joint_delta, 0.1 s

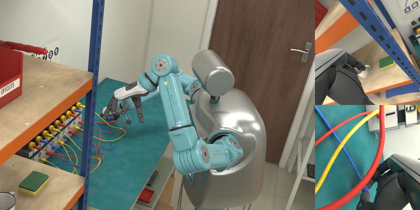R joints 44 75 -57 111 18 -70 46, 487 -507 798, -5 -56 -83, 99 -10 1, 1, tips 18 35 106, 19 57 108, 7 44 63. L joints 130 49 -58 91 85 -116 39, 476 300 1272, 0 0 -100, -100 0 0, 72, tips 15 12 123, 16 -105 124, 6 -44 74. Torso joints 231. Base. Camera 565 1471 1938, -14 -88 -46, -99 9 14

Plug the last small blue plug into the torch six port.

R475606502598515568498499t501510495i502489494m500501498 L500500500501500500500501t500500500i500500500m500500500 B500500500
